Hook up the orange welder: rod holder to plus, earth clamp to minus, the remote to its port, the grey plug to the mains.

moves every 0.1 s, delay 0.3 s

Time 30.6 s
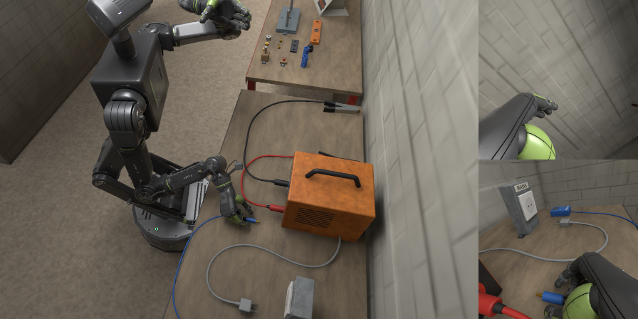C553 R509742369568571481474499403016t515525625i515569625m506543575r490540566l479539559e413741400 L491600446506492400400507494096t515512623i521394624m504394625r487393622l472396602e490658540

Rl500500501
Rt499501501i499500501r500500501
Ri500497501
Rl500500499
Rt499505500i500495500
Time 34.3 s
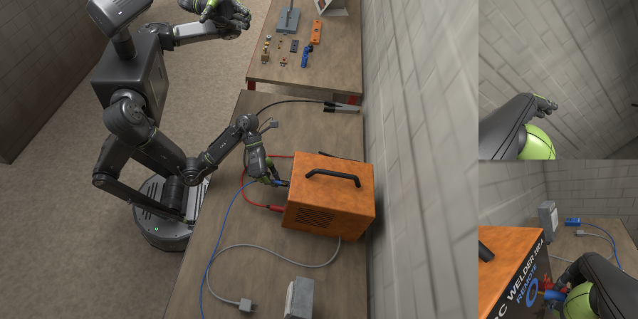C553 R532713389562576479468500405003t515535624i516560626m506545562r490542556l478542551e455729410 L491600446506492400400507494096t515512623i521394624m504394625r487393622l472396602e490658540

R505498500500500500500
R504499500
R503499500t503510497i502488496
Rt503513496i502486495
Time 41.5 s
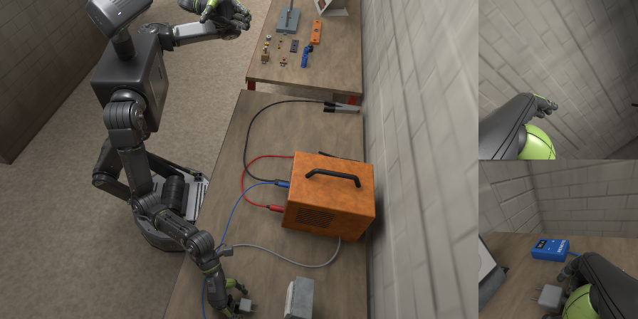C553 R502740298569571484478500403035t515513624i515581625m506544574r490540566l479539560e418732377 L491600445506492400400507494096t515512623i521394624m504394625r487393622l472396602e490658540

hold
Rt500503500i500496500m500500501
Rt501524494i502476494m500500497r500500498l501500498
Rt503539486i505462486r500500497
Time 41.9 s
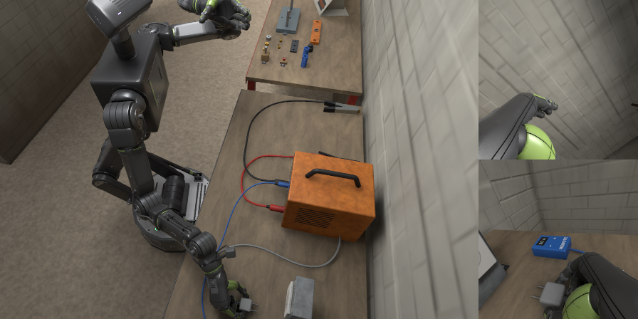C553 R503742298569571484478499403023t515521624i516573625m506543574r490540566l478539560e419732378 L491600445506492400400507494096t515512623i521394624m504394625r487393622l472396602e490658540

Rt500505500i500497500m500500501r500500499l501500500
Rt502520495i503481495m500500499r500500499l500500499
Rt504534487i506467487m500500497r500500497l500500498
R499497501t505540483i507461482m500500497
R499489501t505541482i507460481m500500497r500500497l501500497
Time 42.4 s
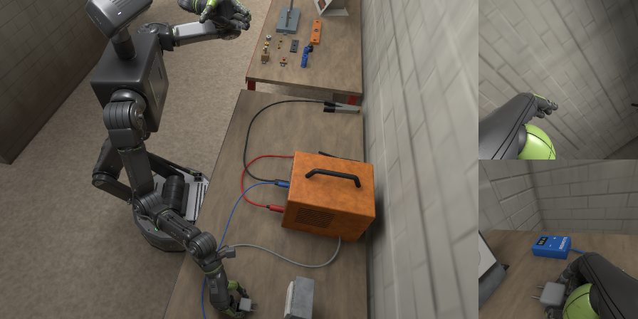C553 R503742298569571484477500403017t515524624i515569625m506543572r490540564l479539558e419732378 L491600445506492400400507494096t515512623i521394624m504394625r487393622l472396602e490658540

R500480501i508460481m500500497r500500497e501495492
R503470501m500500497l501501498e505492489
R508465503m500500497r500501497l500500498e512491489
R520463506e523488489
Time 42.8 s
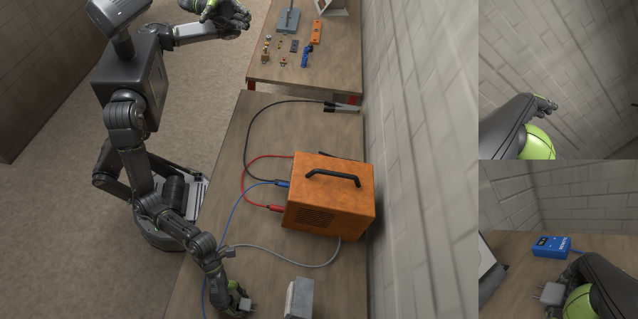C553 R503741298568571484477500403016t515525624i515569625m506543570r490540562l479539556e419731378 L491600445506492400400507494096t515512623i521394624m504394625r487393622l472396602e490658540

R529467509500501500500m500500497r500501498l500500498e530486491
R527475508
R519485506500500501500
R509492503m500501499r500501499l500501499
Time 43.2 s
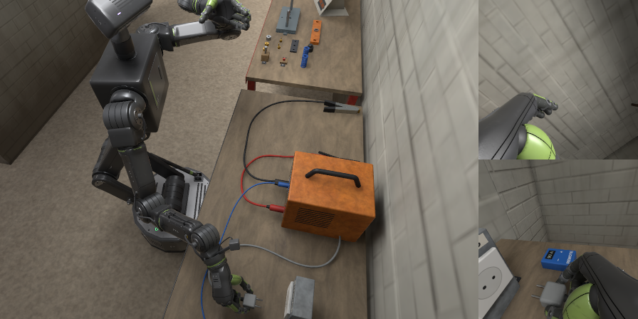C553 R506729299569571484477500403016t515526624i515570625m507544566r490540559l479540554e424728373 L491600445506492400400507494096t515512623i521394624m504394625r487393622l472396602e490658540

hold
hold
Rm500501499r499501499l500501499
hold
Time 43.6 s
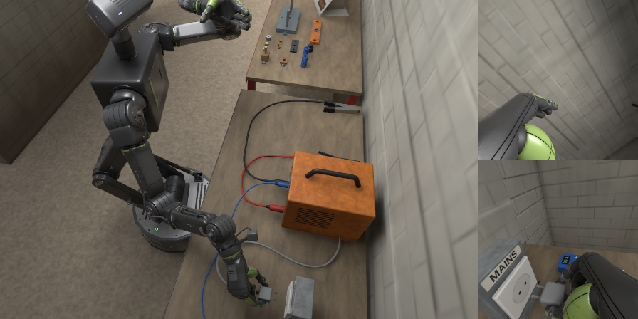C553 R517721301568572483477499403016t515526624i515570625m507544564r490541557l479540552e433723371 L491600446506492400400507494096t515512623i521394624m504394625r487393622l472396602e490658540

hold
R500498502
hold
hold
hold
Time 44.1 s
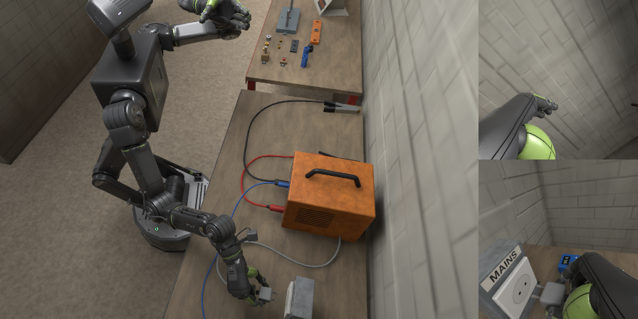C553 R517721301568572483477499403017t515526624i515570625m506545562r490542556l478542551e433724371 L491600445506492400400507494096t515512623i521394624m504394625r487393622l472396602e490658540

R503498500
R507498499499501501500
R509498499498501502500
R509498499
R509497499499500501500
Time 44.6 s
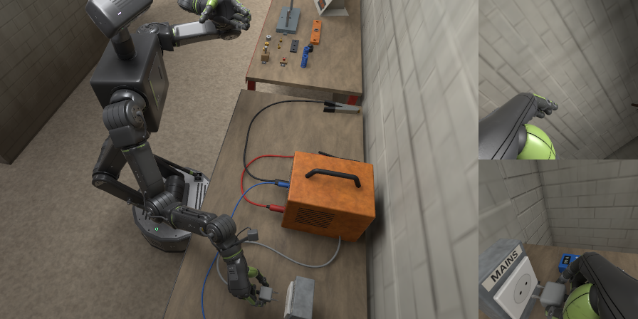C553 R518721301568572484477499403017t515526624i515570625m506545562r490542556l478542551e434723371 L491600445506492400400507494096t515512623i521394624m504394625r487393622l472396602e490658540

R507498499
R506498500
R505498500
R505498501
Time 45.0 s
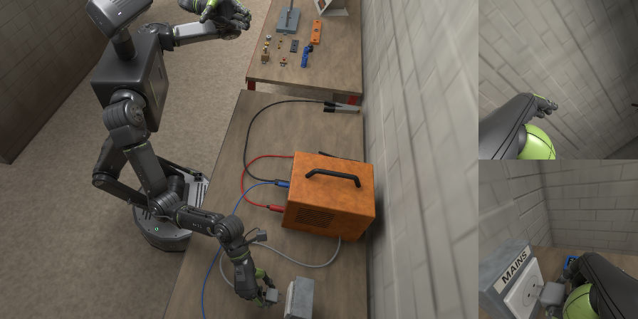C553 R522721300566573482476497403017t515526624i515570625m506545562r490542556l478542551e438721371 L491600445506492400400507494096t515512623i521394624m504394625r487393622l472396602e490658540

R505497501t505542481i508458481r500501500
hold
hold
R502498501
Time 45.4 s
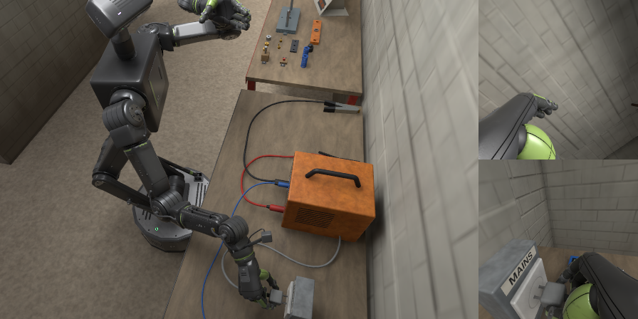C553 R524721299565573481476497403017t515526624i514570625m506545562r490542556l478542551e440720371 L491600445506492400400507494096t515512623i521394624m504394625r487393622l472396602e490658540

hold
hold
hold
R506498502499502499500
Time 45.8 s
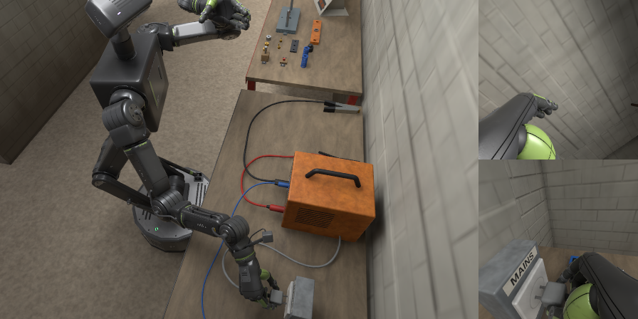C553 R525721299565573482476497403016t513527624i514571625m506545562r490543556l478542551e441720371 L491600445506492400400507494096t515512623i521394624m504394625r487393622l472396602e490658540

R510498503499504499500
R512498504499505499500t508541481i509456479
R513498504499505500500
R514497504499505500500
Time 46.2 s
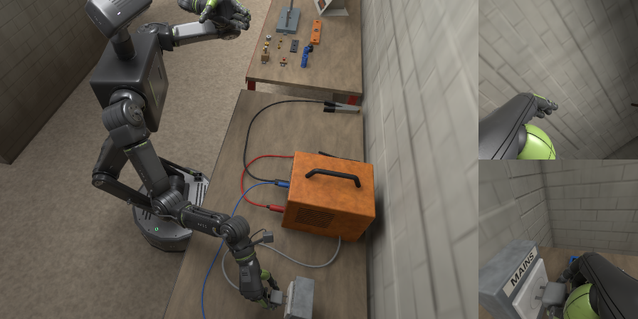C553 R525721299565573480474497403016t512527623i514571625m506545562r490543556l478542551e441719371 L491600445506492400400507494096t515512623i521394624m504394625r487393622l472396602e490658540

R515497504499504499500
R517497504499504499500
R518497503499503499500
R516498502499501499500t512533484
